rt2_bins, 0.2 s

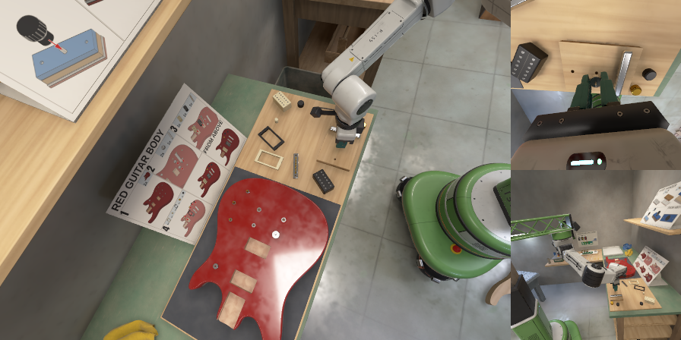R 632 -203 922, 1 0 -100, -25 -97 0, 20. Base. Camera 804 160 1678, 13 -37 -92, -98 8 -18

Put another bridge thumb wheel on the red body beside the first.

0 140 137 157 129 128 138 254 128 128 128
